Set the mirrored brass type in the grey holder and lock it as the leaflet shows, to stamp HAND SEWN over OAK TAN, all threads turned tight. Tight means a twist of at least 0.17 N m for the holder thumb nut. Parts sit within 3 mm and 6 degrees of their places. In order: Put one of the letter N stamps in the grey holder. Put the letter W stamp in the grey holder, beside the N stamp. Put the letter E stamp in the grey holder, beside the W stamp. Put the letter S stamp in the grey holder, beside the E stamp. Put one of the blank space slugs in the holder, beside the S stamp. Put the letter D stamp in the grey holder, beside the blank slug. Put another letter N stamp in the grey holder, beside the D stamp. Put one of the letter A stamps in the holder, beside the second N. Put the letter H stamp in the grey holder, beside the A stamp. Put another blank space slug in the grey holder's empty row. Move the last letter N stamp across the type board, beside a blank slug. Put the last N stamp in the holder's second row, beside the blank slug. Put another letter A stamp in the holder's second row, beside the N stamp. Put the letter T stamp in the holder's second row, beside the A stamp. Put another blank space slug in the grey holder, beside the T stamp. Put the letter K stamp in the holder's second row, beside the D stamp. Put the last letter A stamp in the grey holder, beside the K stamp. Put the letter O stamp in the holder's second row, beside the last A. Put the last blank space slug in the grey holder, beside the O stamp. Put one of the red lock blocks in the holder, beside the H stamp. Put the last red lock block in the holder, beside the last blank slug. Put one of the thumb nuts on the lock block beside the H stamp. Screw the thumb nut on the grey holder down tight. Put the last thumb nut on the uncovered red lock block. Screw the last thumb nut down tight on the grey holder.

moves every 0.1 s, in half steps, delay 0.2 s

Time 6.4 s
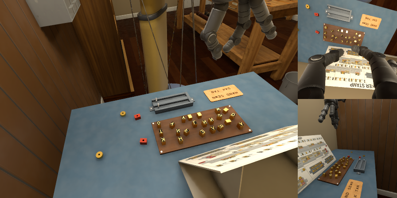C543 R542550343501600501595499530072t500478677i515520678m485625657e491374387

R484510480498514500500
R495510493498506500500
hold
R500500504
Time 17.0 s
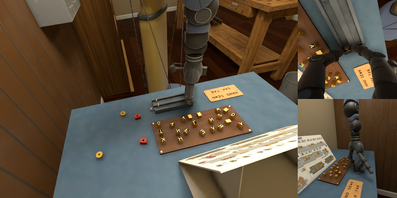C543 R532619377500600500529500596073t500478677i515521678m485625657e493432359

R518458486500474500500e530458504
R536468468500450500500e528476501
R554484454500430500500e523498497
R563496445500416500500e527512491
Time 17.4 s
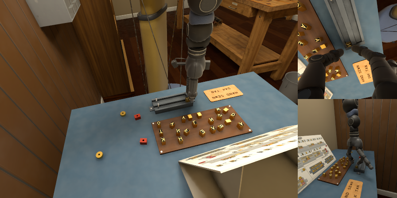C543 R534612375500600500519500598072t500478677i515521678m485625657e498423360

R568498440500410500500e533514490
R565500441500414498500e539516491
R558502451498424498500e543516491
R542510465498442500500
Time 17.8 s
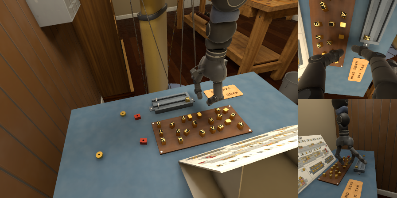C543 R548610363499600500460499592072t500478677i515521678m485625657e505423359

R527520477498462500500
R511520491498482498500
R502514498
hold
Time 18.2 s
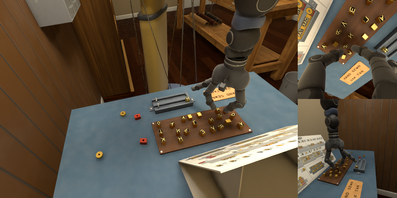C543 R557614354499600500424499565072t500478677i515521678m485625657e513426357

R500498502
hold
R500498502500500500500
hold
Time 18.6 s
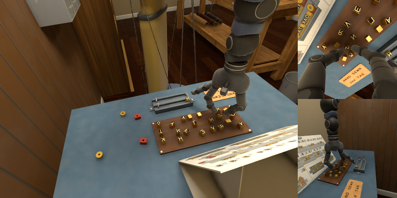C543 R558616353500600500422500563072t500478677i515521678m485625657e513429357

hold
hold
R500502504
R500510502
R500516502
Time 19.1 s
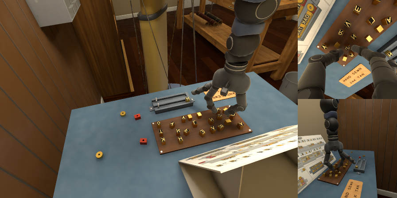C543 R558616353500600500422500563072t500478677i515521678m485625657e513429357

R498518502
R500514504
R500510504
R500504502
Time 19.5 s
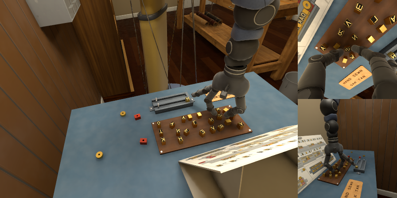C543 R558620353500600500422500563072t500478677i515521678m485625657e513433356

hold
hold
Rt500506500i500494500
hold
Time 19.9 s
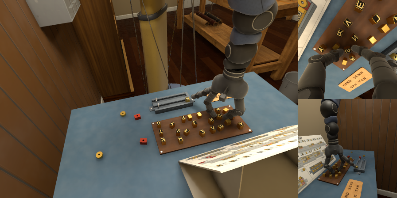C543 R558622353500600500422500563072t500478677i515521678m485625657e513435356

hold
Rt500503500i500496500
Rt500504500i500494500
Rt500505499i500492499
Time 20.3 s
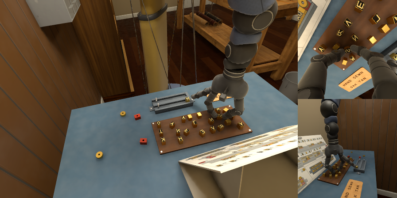C543 R558622353500600500422500563066t500482677i515517678m485625657e513435356

Rt500506498i500490498
Rt500507497i500489497
Rt500508496i500488495
Rt500508495i500489494
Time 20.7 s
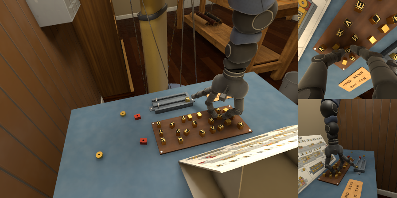C543 R558622353500600500422500563065t500483677i515516680m485625657e513435356

hold
hold
R498494504500498500500
R498490504500496500500
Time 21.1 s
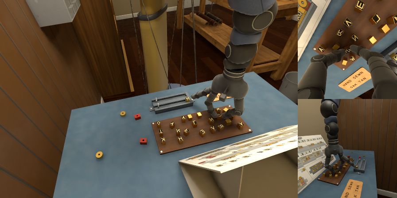C543 R558622353500600500422500563064t500484676i515516678m485625657e513435356

R495490505500490500500
R491492507500482500500
R485494510500470500500e518492500
R480496512500460500500e524490501
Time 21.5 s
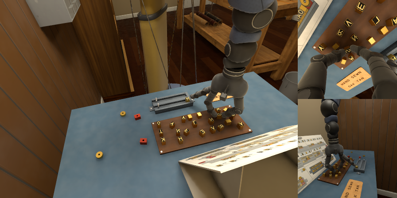C543 R558621354500600500419500558064t500484675i515516678m485625657e513434356

R485498510500464500500e518496500
R487500509500474500500e510504499
R491502505e502508498
R496502503
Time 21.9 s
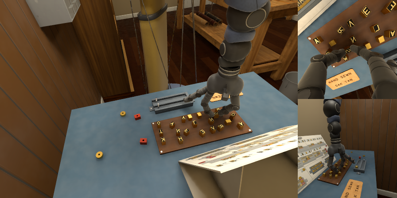C543 R554621355500600500407500535064t500484675i515516678m485625657e518431356

hold
hold
Rt500495500i500505500
R500496502500498500500t500491500i500509500
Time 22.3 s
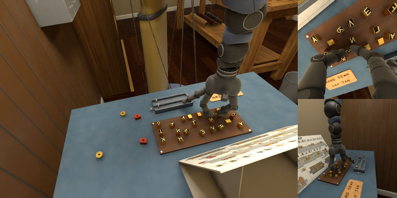C543 R554622355500600500406500533064t500484675i515516678m485625657e518431356

Rt500489500i500512500
Rt500493500i500507500
Rt500500501i500499500
Rt500504501i500495500
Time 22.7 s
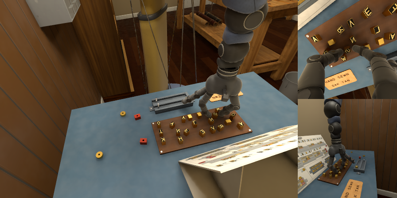C543 R554622355500600500405499532078t500475675i515525678m485625657e519431356

Ri500495500
hold
hold
hold
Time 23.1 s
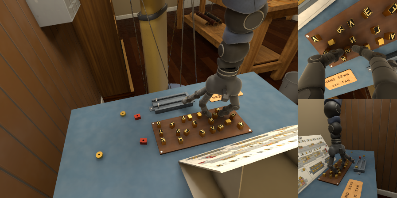C543 R554622355500600500405499532073t500478676i515521678m485625657e518431356

R500482502
R500468504498504500500
R501462506498520500500
R505464507500540500500
R507476507500560500500e468504500
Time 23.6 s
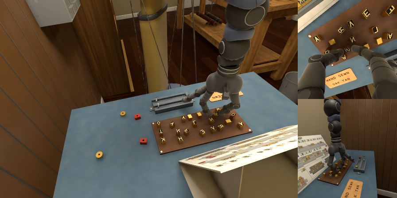C543 R554619355500600500406500533073t500478677i515521678m485625657e518428357

R509490509500578500500e460522497
R511496511500590500500e452536496
R513498512500596500500e446542498
R515496512500594500500e450544498
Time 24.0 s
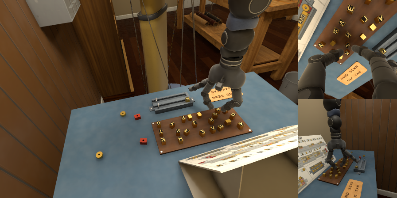C543 R556614357500600500429500570073t500478677i515521678m485625657e511427357

R511498511500584502500e460544497
R509498509500568502500e468538498
R505502507500552500500
R503506504500532500500
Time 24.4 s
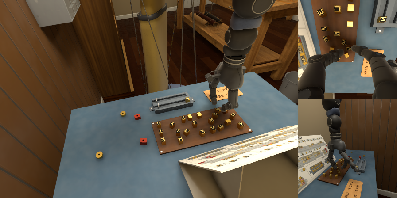C543 R559614358500600500490500600073t500478677i515521678m485625657e501434357

R502506504500514500500
R500504504
R500500502
R500498502500500500500
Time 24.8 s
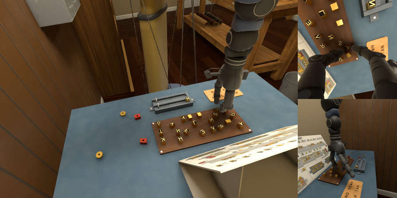C543 R560616359500600500517500598073t500478677i515521678m485625657e497440357

hold
hold
R498502504
R496510503
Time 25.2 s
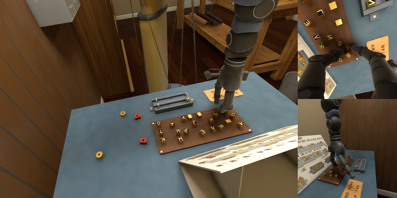C543 R560616359500600500518500598073t500478677i515521678m485625657e496440357

R498516504
R500516502
R498514502
R500508502
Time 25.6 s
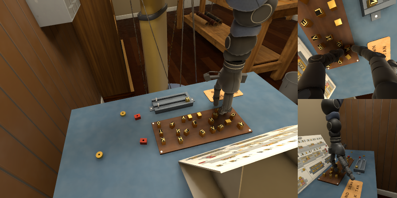C543 R559619359500600500518500598073t500478677i515521678m485625657e495444357

R500502504
R498500504
R498498502
hold
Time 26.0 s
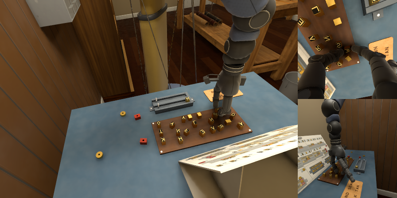C543 R560622359500600500518500598073t500478677i515521678m485625657e494448357

hold
hold
Rt500506500i500494500
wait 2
Rt500503500i500496500
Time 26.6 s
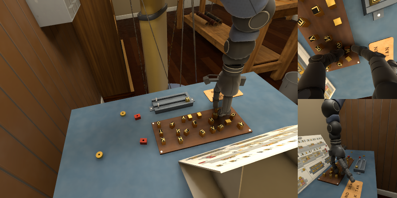C543 R560622359500600500518500598069t500480677i515519678m485625657e494448357

Rt500504500i500494499
Rt500505500i500492499
Rt500506499i500490498
Rt500507498i500489497
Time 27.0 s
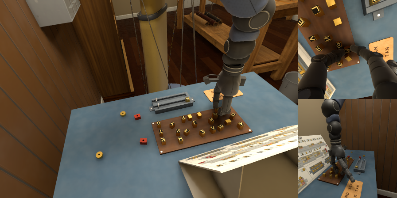C543 R560622359500600500518500598066t500483677i515517679m485625657e494448357

Rt500507496i500488495
Rt500508495i500488494
hold
hold
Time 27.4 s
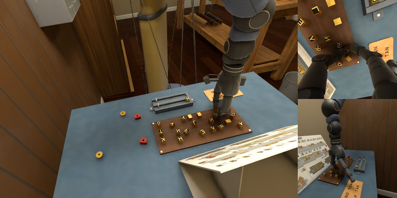C543 R560622359500600500518500598064t500483677i515516679m485625657e494448357

R500480504e504486500
R500464504e510464501
R500448504e514444504
R491440509e519430506
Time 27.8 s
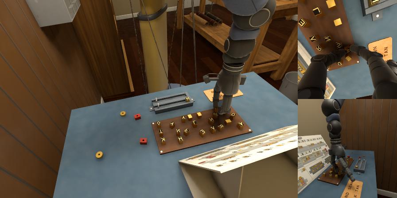C543 R560620359500600500518500598064t500484676i515516678m485625657e494446357

R463446520500504500500e517422510
R433462534500506500500
R414480544500506500500
R407492549500506500500
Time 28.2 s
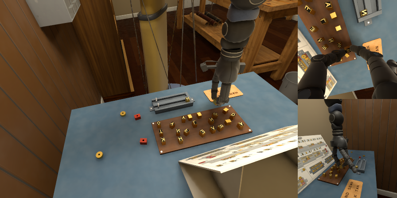C543 R554609362500600500520500598064t500484676i515516678m485625657e498430359

R410500548500506500500
R420502543502506500500e499484506
R440512533
R459520521
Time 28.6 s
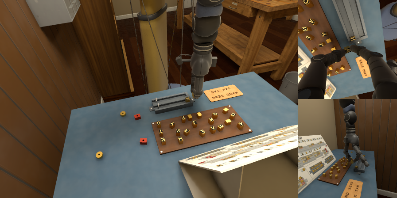C543 R535608372500600499524500597064t500484676i515516678m485625657e497419361

R478522512500502500500
R491516505
R500508504
hold
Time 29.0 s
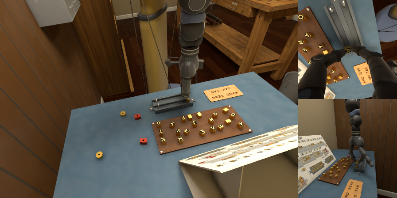C543 R528612376500600500526500597064t500484676i515516678m485625657e496421361

hold
hold
R498498502
hold
hold
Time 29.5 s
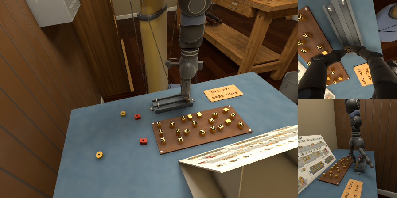C543 R528613376500600500526500597064t500484676i515516678m485625657e495423361

hold
R498508504500496500500
R498518504498494500500
R498518502
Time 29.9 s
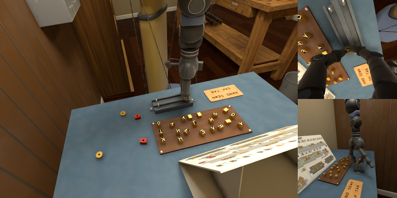C543 R528614376500600500525500597064t500484676i515516678m485625657e495423361

R498514502500498500500
R500508502
R502504502
R502502502
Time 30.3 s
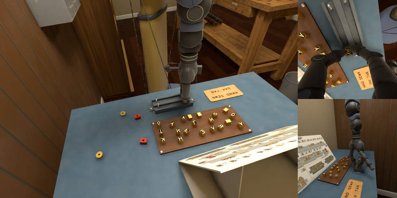C543 R527618376500600500523500597064t500484676i515516678m485625657e493428360

R502502502
R504502502
R504502502
hold
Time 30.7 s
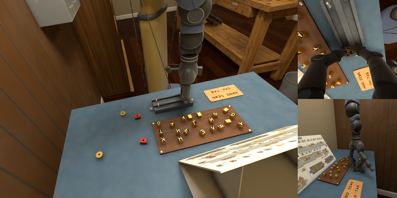C543 R528619376500600500523500597064t500484676i515516678m485625657e493429360

hold
hold
Rt500493500i500507500
Rt500489500i500511500
Rt500487500i500511500
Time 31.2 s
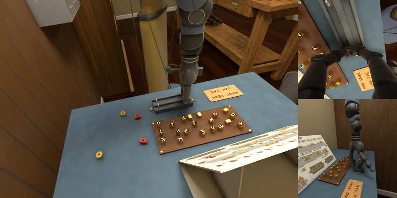C543 R528620376500600500523500597064t500484676i515516678m485625657e492430360

Rt500495500i500506500
Rt500502501i500498500
Rt500505501i500495500
Ri500495500
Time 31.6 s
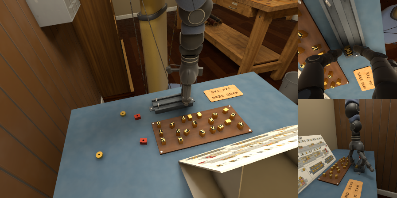C543 R529620376500600500523500597081t500472676i515526678m485625657e492430360

Rt500502500
hold
Rt500501500
hold
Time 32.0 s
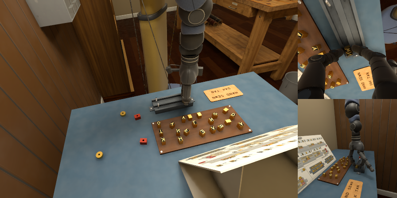C543 R528620376500600500523500597073t500478677i515521678m485625657e492430360

hold
R500484502
R500472502
R501460494500496500500
R502458482500492500500e525456507
R509468457500482500500
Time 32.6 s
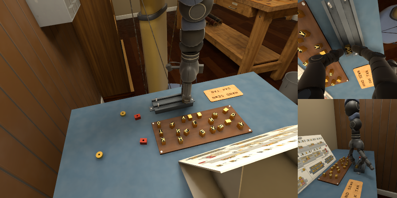C543 R529616376500600500522500597072t500478677i515521678m485625657e494427360

R516482435500474500500
R517492422500468500500
R518496416500466500500
R520496414500464500500e515510494
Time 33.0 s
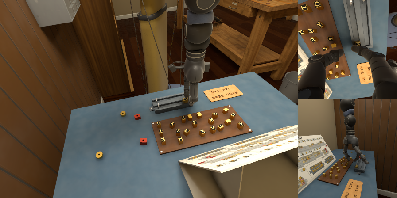C543 R531610364500600500507500600072t500478677i515521678m485625657e498419361

R520496416498464500500e517514492
R520500420498468500500e511522491
R516504431498472500500e505530491
R510512451498478500500e501536490
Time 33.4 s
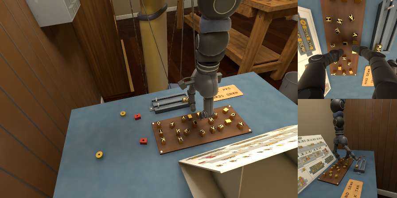C543 R536610345500600501480499598072t500478677i515521678m485625657e502419361

R508518467498486500500e497544490
R502520486e489538493
R498514498498498500500e491530495
R502504502
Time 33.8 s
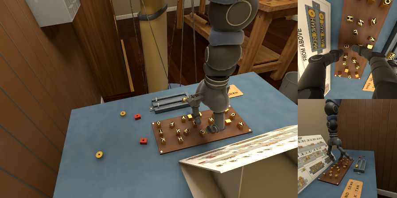C543 R538614335499600501467499594072t500478677i515521678m485625657e503425359

hold
hold
R498498502
hold
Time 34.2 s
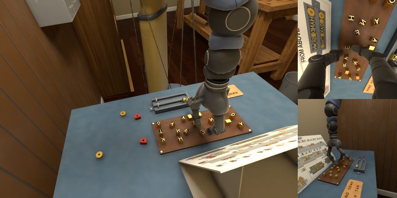C543 R538616335500600500466500594072t500478677i515521678m485625657e502427359

hold
hold
R498502502
R498510502
R498516502
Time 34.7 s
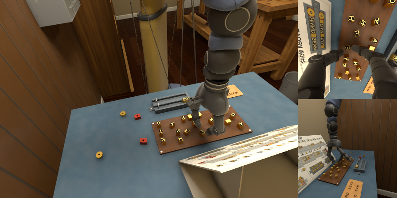C543 R538616334500600500466500594072t500478677i515521678m485625657e502427359

R498518502
R498514502
R500510504
R500504504
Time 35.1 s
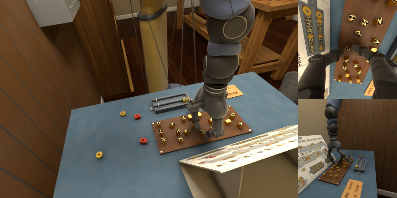C543 R538620334500600500466500594072t500478677i515521678m485625657e500432358

R500500502
hold
hold
hold
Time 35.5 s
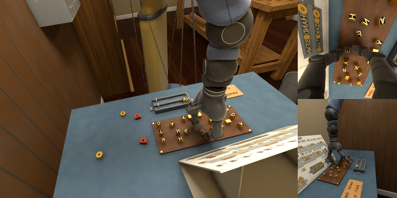C543 R538622334500600500466500594072t500478677i515521678m485625657e499434358

Rt500506500i500492500
Ri500493500
Ri500495500
Rt500504500i500496500
Rt500505499i500494498
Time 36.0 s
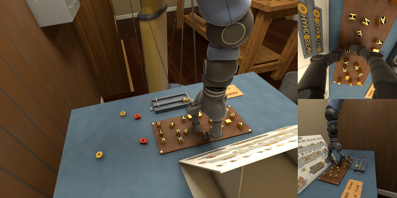C543 R538622334500600500466500594067t500482677i515517679m485625657e499434358

Rt500507498i500492497
Rt500508497i500491496
Rt500508496i500490495
Rt500508496i500488495
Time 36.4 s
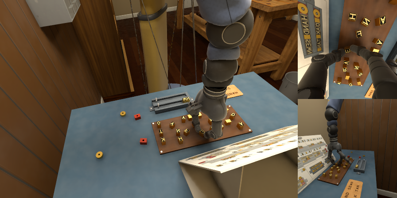C543 R538622334500600500466500594065t500483677i515516679m485625657e499434358

hold
hold
R498482504
R500468502500502500500
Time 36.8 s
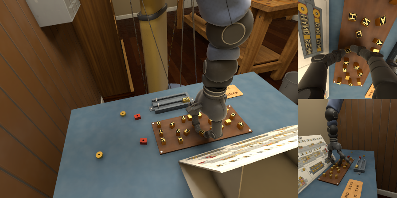C543 R538622334500600500466500594064t500484676i515517678m485625657e499434358

R506456503500508500500
R512452503500518500500
R532464502500542500500e494496501
R548482502500566500500e476530497
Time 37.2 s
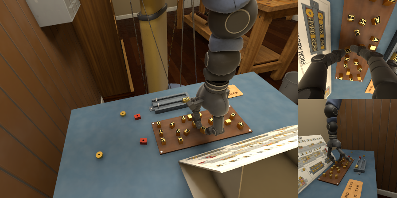C543 R539615334500600500471500596064t500484676i515517678m485625657e501429358

R561494499500582500500e466558494
R563498497500588500500
R561496499500582500500
R554496500500574500500e460582497
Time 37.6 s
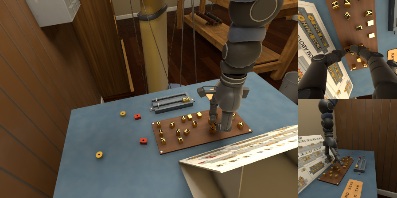C543 R550612334500600500522500597064t500484676i515517678m485625657e497431359

R544498501500560500500e468582498
R534502502500546500500e476576499
R520508502500532500500e494550497
R508514501500518500500e519516494
